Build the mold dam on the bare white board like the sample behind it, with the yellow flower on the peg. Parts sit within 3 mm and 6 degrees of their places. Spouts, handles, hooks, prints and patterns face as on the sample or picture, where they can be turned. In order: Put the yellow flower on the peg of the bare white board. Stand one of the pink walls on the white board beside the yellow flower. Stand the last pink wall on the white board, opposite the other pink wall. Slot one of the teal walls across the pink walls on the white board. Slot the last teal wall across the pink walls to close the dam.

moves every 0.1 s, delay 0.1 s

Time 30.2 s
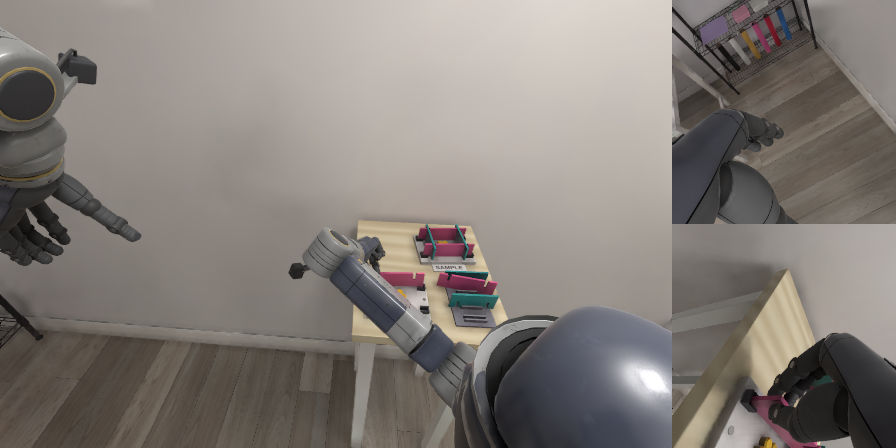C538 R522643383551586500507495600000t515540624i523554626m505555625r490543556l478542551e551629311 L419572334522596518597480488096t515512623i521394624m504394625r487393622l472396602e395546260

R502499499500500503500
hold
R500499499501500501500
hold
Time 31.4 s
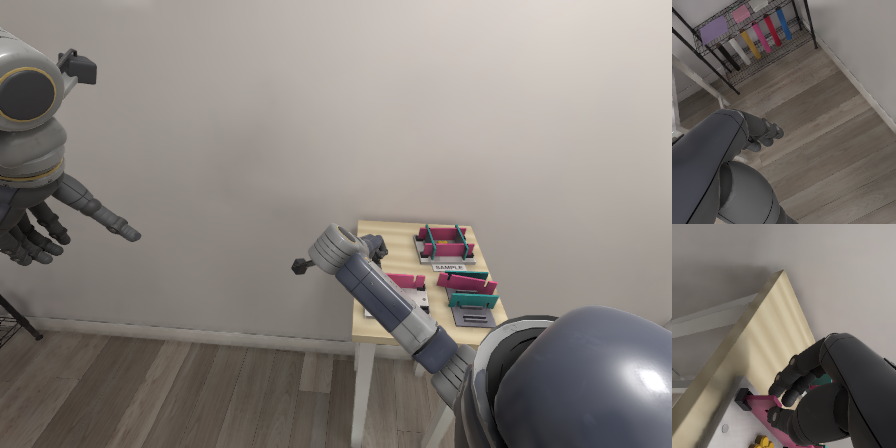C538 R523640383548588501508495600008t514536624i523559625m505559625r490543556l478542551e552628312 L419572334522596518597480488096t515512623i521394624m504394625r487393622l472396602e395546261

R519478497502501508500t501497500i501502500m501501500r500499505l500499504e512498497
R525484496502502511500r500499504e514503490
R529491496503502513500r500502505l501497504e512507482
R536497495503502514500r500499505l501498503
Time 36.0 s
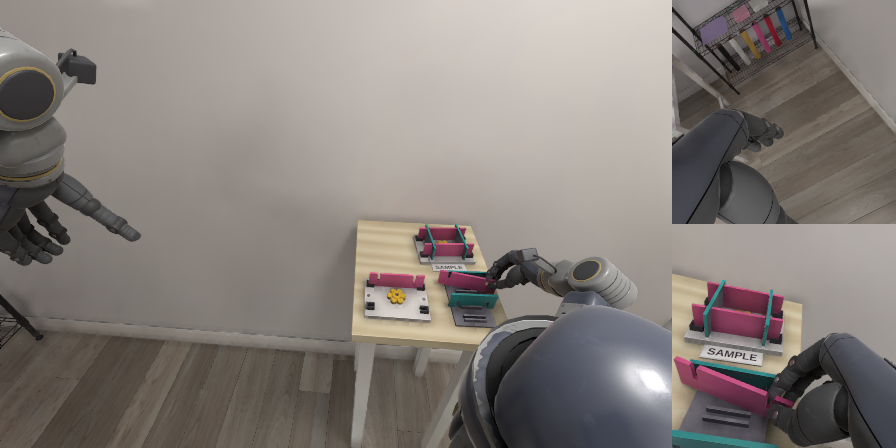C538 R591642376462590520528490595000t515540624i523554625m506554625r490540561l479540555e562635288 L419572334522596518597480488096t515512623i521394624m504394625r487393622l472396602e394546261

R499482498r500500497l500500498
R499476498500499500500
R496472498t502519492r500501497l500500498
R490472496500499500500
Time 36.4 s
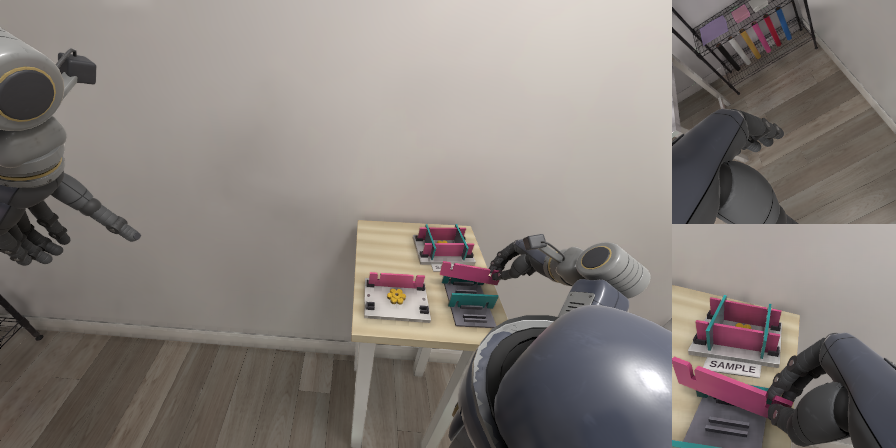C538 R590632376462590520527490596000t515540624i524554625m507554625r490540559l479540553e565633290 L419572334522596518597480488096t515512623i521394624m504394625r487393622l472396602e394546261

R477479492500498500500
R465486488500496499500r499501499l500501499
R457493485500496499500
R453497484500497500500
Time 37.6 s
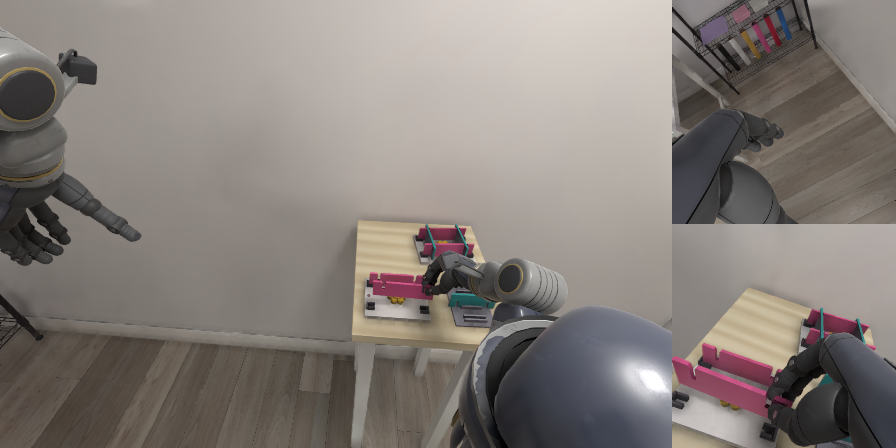C538 R549635363463592515514490598000t515540624i524554625m507554625r490542556l478542551e543642276 L419572334522596518597480488096t515512623i521394624m504394625r487393622l472396602e395546261

R499508499
hold
hold
R501502499500497500500
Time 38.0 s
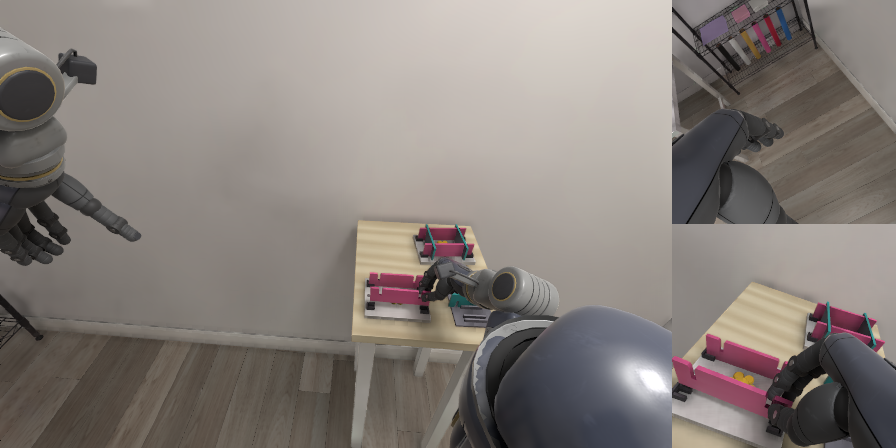C538 R548638363463592515514490598000t515540624i524554625m507554625r490542556l478542551e542642275 L419572334522596518597480488096t515512623i521394624m504394625r487393622l472396602e395546261

R501504500499495501500
R501504500499496501500
R500504500
R499505499500500499500
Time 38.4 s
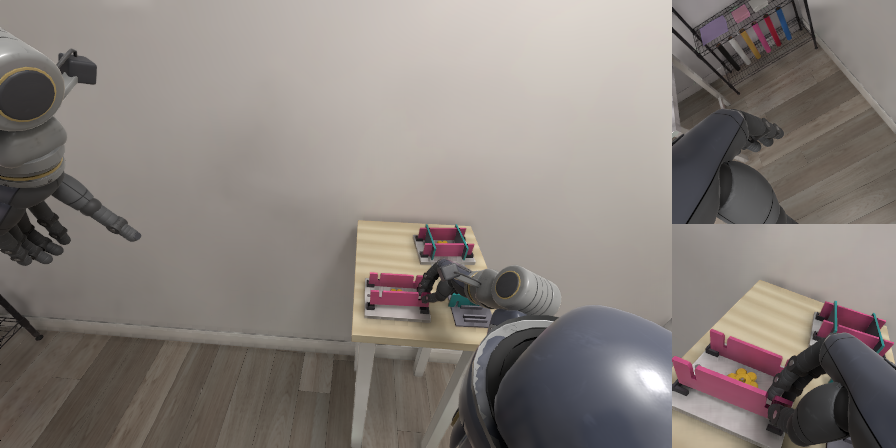C538 R548640364461591512509491599000t515540624i524554625m507554625r490542556l478542551e543642275 L419572334522596518597480488096t515512623i521394624m504394625r487393622l472396602e394546261

R499505498
R498503499501500499500
R498503499
R499503499500500501500
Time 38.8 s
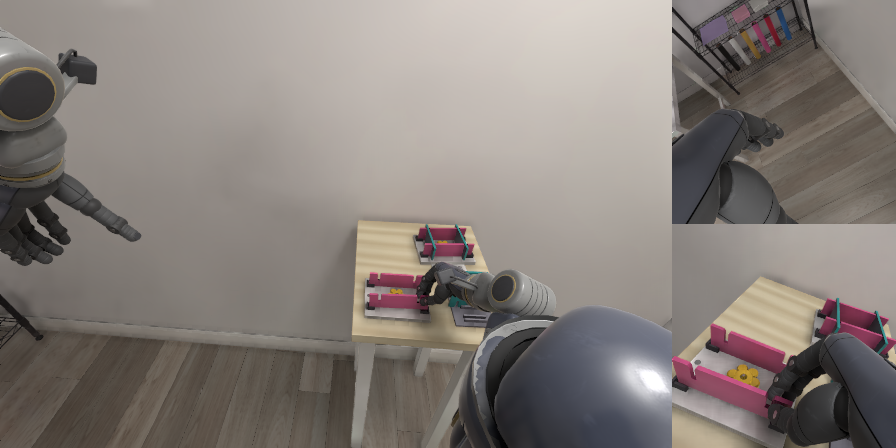C538 R548642364462592512509490599000t515540624i524554625m507554625r490542556l478542551e541642274 L419572334522596518597480488096t515512623i521394624m504394625r487393622l472396602e395546261

R501504499500500502500
R502504499500500503500
R502504498501500504500
hold
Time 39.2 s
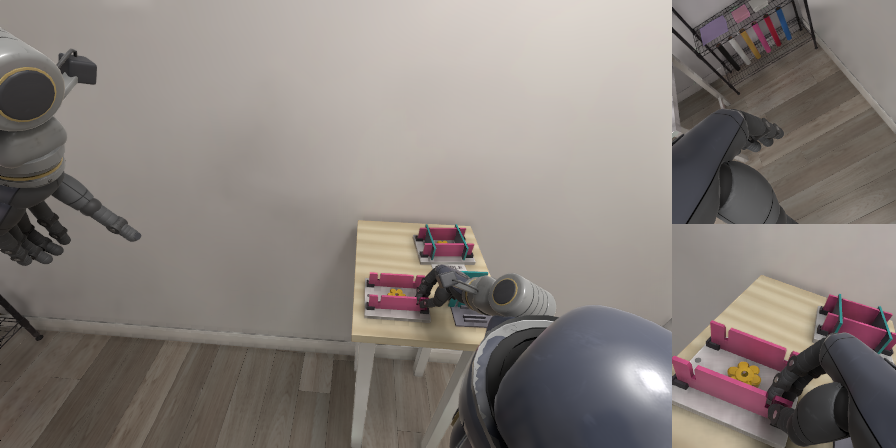C538 R548644364458590513509490599000t515540624i524554625m507554625r490542556l478542551e540642273 L419572334522596518597480488096t515512623i521394624m504394625r487393622l472396602e395546261

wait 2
R500499499t501510497i499495499m499495498
Rt500499500i500499500m500499500
R500498499t500498500i500501500m500501500
R500496499t500498500i500503500m500503500
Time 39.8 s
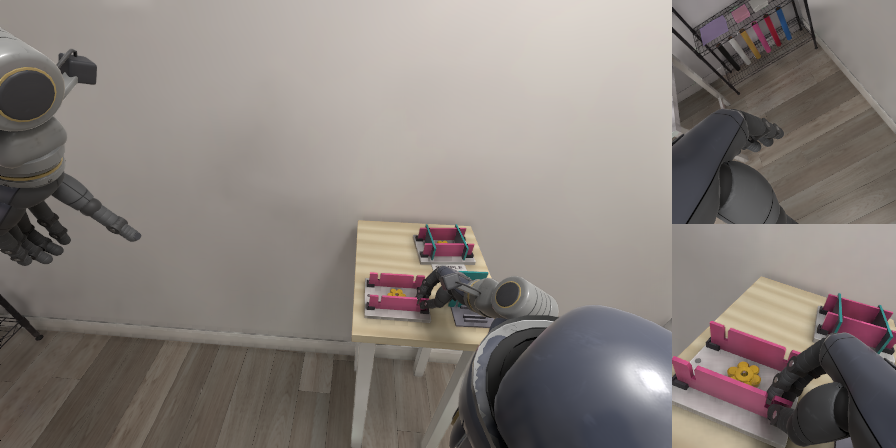C538 R548644364458590513509490599002t516538624i524555626m507554625r490542556l478542551e540642273 L419572334522596518597480488096t515512623i521394624m504394625r487393622l472396602e395546261

R500491499t500498500i500505500m500504500
R501484499500500499500t500498500
R504479500499500493500m500504500r500499502l500499501
R507477500498501486500t500498500r500497503l501497503
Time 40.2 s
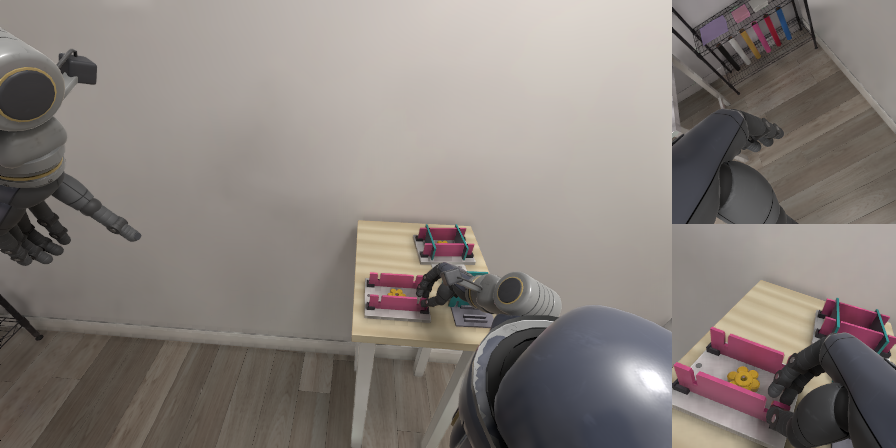C538 R549639364460591513509490599008t515535624i524559625m507558625r490542556l478542551e544642276 L419572334522596518597480488096t515512623i521394624m504394625r487393622l472396602e395546261

R510482501498501483500m499502500r500498506l501498505
R513490502498500483500i500501500r500499504
R517495502498500483500t500499500r500500503
R521498502498500482500r500500502l500501503
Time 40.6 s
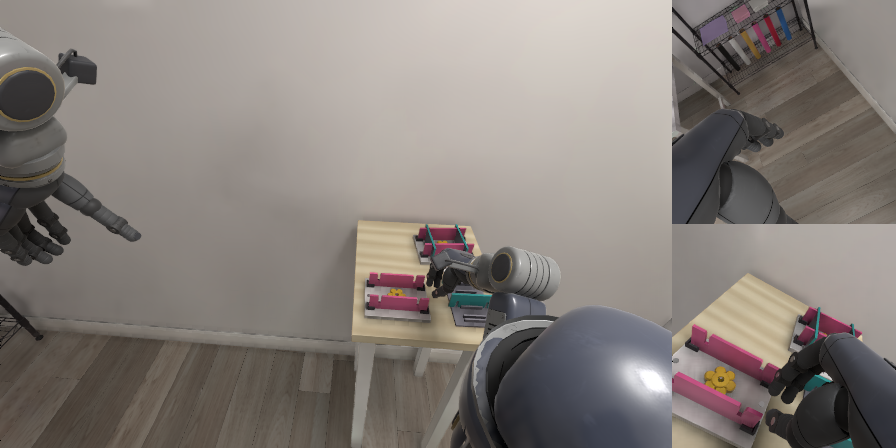C538 R555633365484598509508492599011t515534624i524560625m506561625r490540562l479539556e550640282 L419572334522596518597480488096t515512623i521394624m504394625r487393622l472396602e395546261

R523499502498500482500r500500502e511497505
R522499502498500482500r500500502l500500503
R520500502498500482500r500500502
R517501502498500482500r500500502
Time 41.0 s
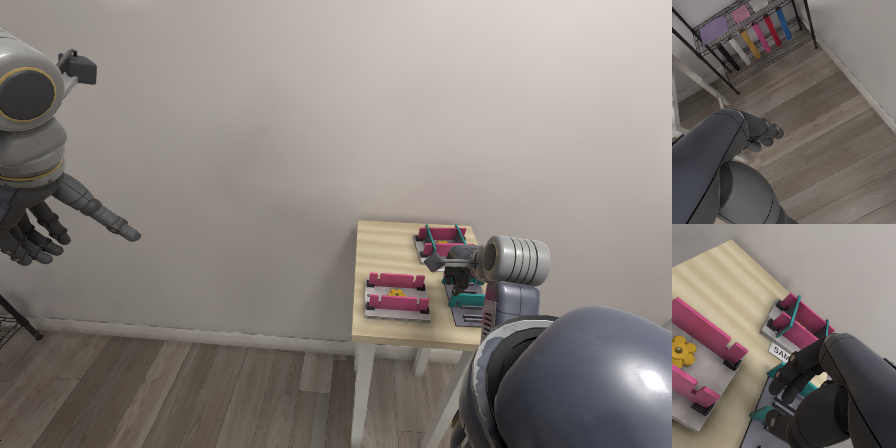C538 R566633366511599506506494600012t515533624i524561625m506561625r490540564l478540559e553639284 L419572334522596518597480488096t515512623i521394624m504394625r487393622l472396602e394546261

R517504502499500482500
R518508502499501484500
R516510501499501487500
R512509500499500489500
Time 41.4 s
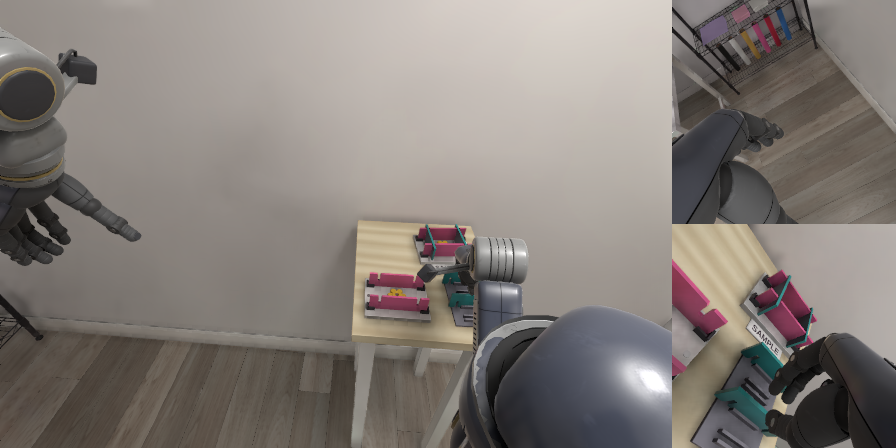C538 R574636367535594503505495600012t515533624i524561625m506561625r490540565l478539559e552640282 L419572334522596518597480488096t515512623i521394624m504394625r487393622l472396602e395546261

R507505499499500493500
hold
hold
hold
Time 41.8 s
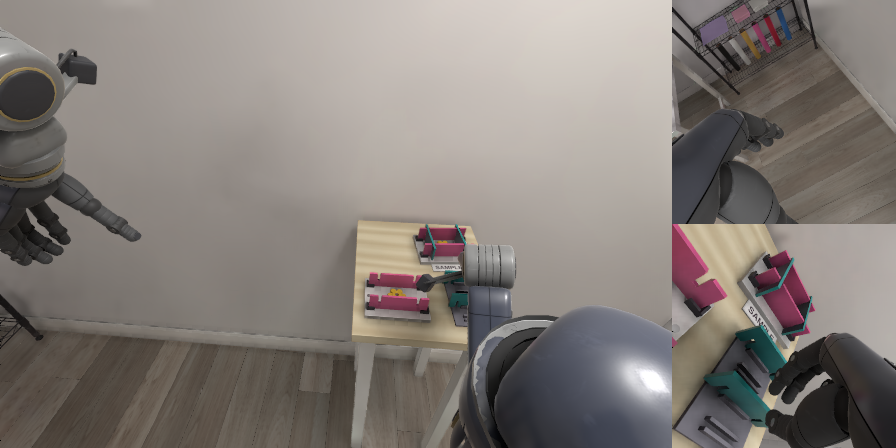C538 R577638367543590502505496600012t515533624i524561625m506561625r490540565l478539559e551640281 L419572334522596518597480488096t515512623i521394624m504394625r487393622l472396602e395546261

hold
R500504500501500501500
R500509500
R500511499
R500511499
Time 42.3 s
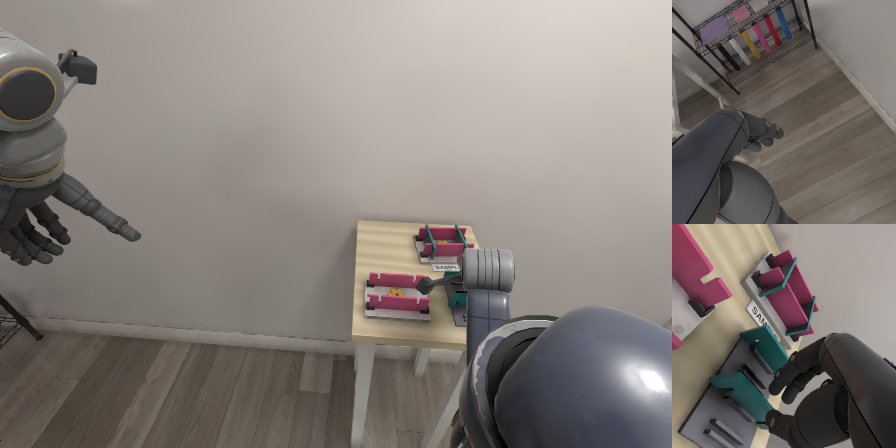C538 R577641367542591502505495600012t515533624i524561625m506561625r490540565l478539559e549641279 L419572334522596518597480488096t515512623i521394624m504394625r487393622l472396602e394546261

R500510499
R500509499
R500505499
hold
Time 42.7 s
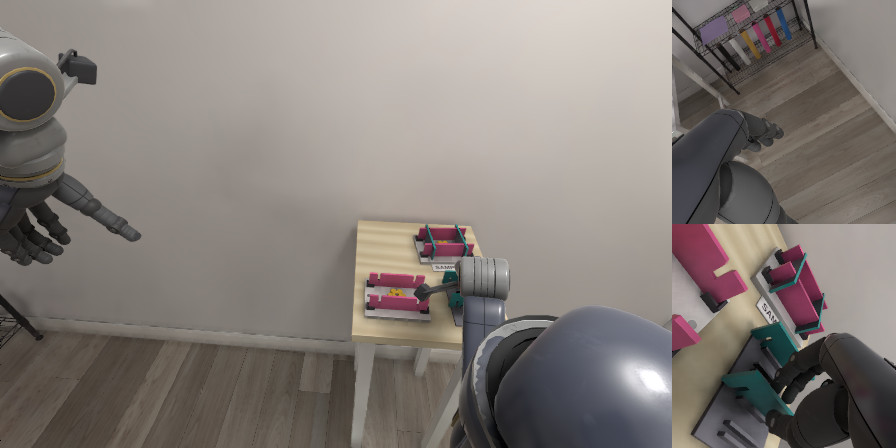C538 R577645368542591502505495600012t515533624i524561625m506561625r490540565l478539559e546641277 L419572334522596518597480488096t515512623i521394624m504394625r487393622l472396602e395546261

hold
Rt500503500i500495500m500496500
Rt500504500m500495500
Ri500494500m500495500
Rt500504500i500494500m500495500
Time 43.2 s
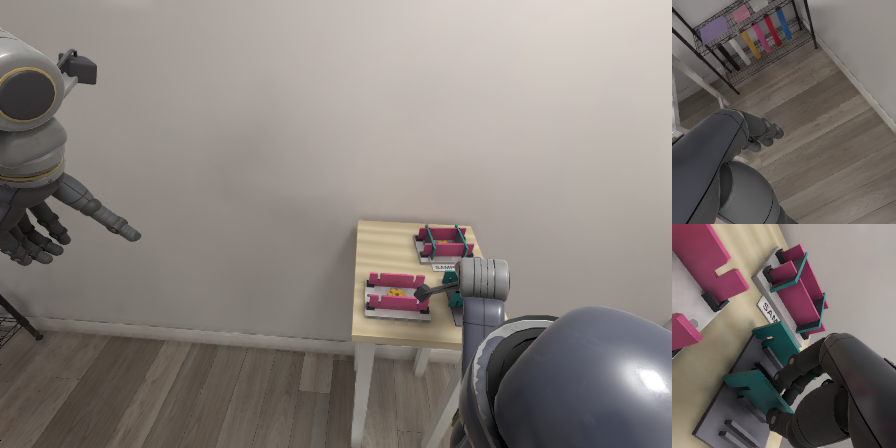C538 R577645368542591502505495600005t515537624i524556626m506556625r490540565l478539559e546641277 L419572334522596518597480488096t515512623i521394624m504394625r487393622l472396602e395546261

Rt500504500i500494500m500495500
Rt500502499i499498499m500498499
Rt501511496i498495497m499496497r500501499l500500499
Rt502519492i497492495m499493495r500500497l501500497
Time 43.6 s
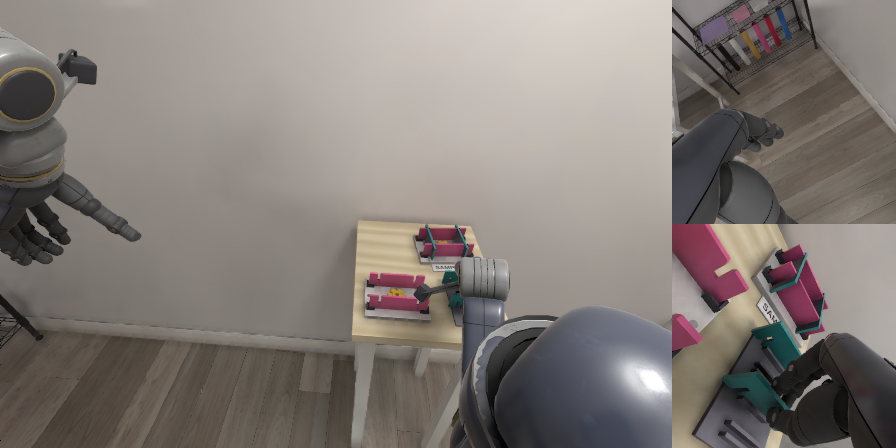C538 R577645368542591502505495600002t515537624i524554626m506554625r490540565l478539559e546641277 L419572334522596518597480488096t515512623i521394624m504394625r487393622l472396602e395546261

R500498499t502521491i497490495m499492495
R500491499m500491496r500500497
R499483498501499500500t502519493r500500497l501500498
R498478498501493500500l500500498
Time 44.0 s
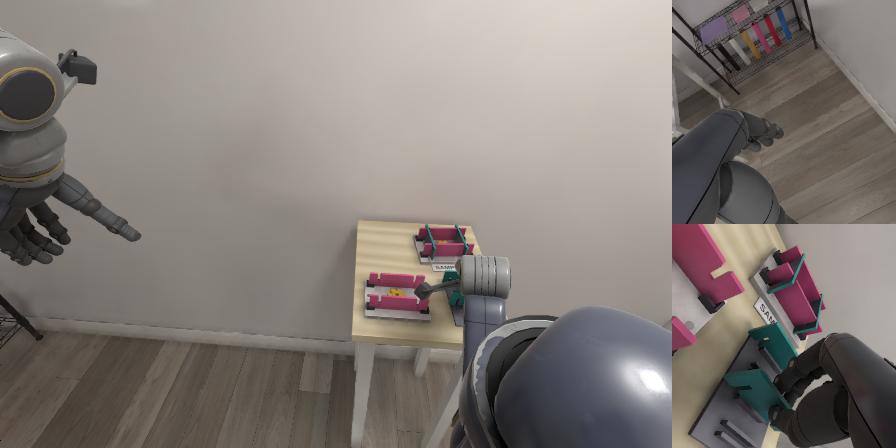C538 R577641367542591503504495600000t515539623i523554625m507554625r490540562l479539556e548641279 L419572334522596518597480488096t515512623i521394624m504394625r487393622l472396602e395546261

R496476498500486500500r500500497l500500498
R493474499500483500500m498491495r500500497l500500498e519494511
R490476499500483500500
R488482499500483500500r500501498l500501498
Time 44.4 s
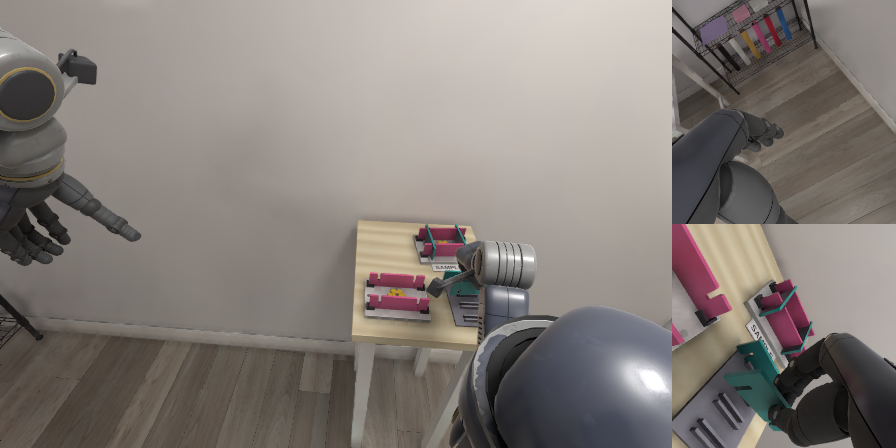C538 R574631368541590513481495598000t515539624i523554625m506554625r490540559l479540553e555639283 L419572334522596518597480488096t515512623i521394624m504394625r487393622l472396602e394546261

R485489499500482500500
R481494500500482500500
R478497500500482500500r499501499l500501499
R476499501500482500500
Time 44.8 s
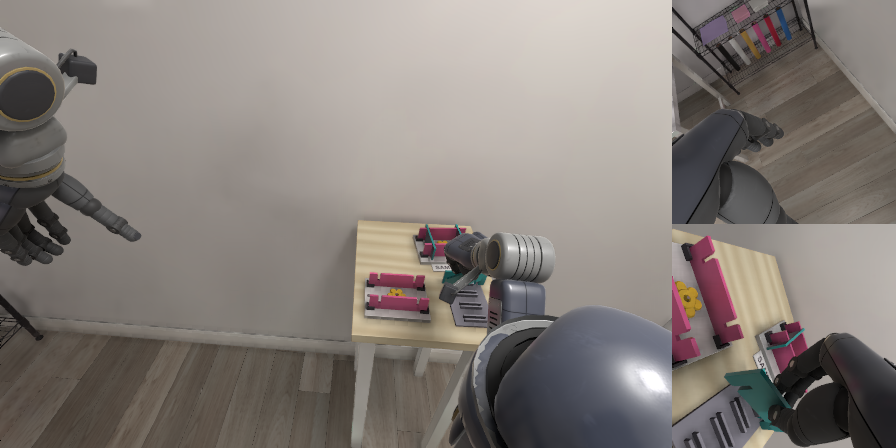C538 R566628369536590523455495589000t515539624i523554625m506554625r490541557l478541552e557638284 L419572334522596518597480488096t515512623i521394624m504394625r487393622l472396602e394546261

R476500501500482501500
R475500501500482501500r500501499l500501499
R475499501500482500500
R475499501500482500500
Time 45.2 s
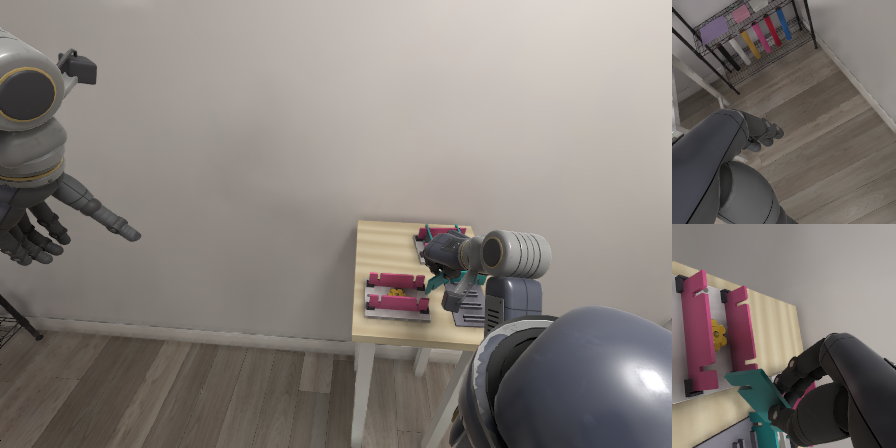C538 R554628370528590532432495573000t515539624i523554625m506554625r490542556l478542551e558638285 L419572334522596518597480488096t515512623i521394624m504394625r487393622l472396602e394546261

R475499501500482500500
R475499501500482500500
R475499501500482501500e508495507
R475499501500482501500e509495508
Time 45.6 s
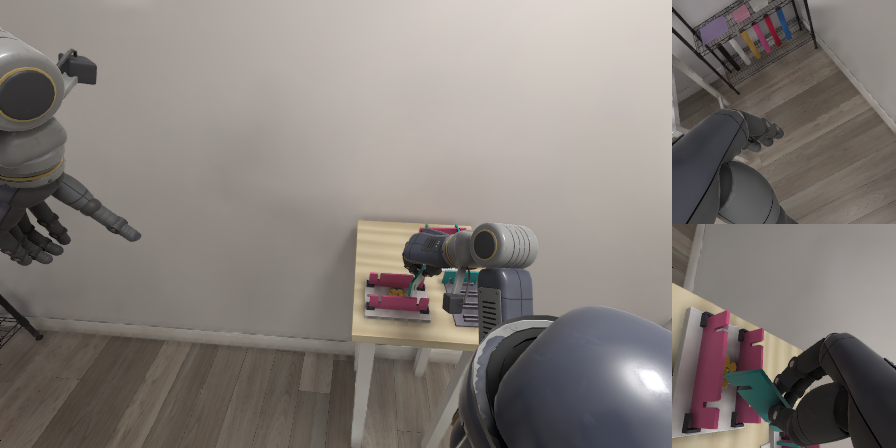C538 R543628372518591538415495552000t515539624i523554625m506554625r490542556l478542551e560636288 L419572334522596518597480488096t515512623i521394624m504394625r487393622l472396602e395546261

R476499501500482500500
R479500501500482500500
R482500501500482500500
R483501500500484500500
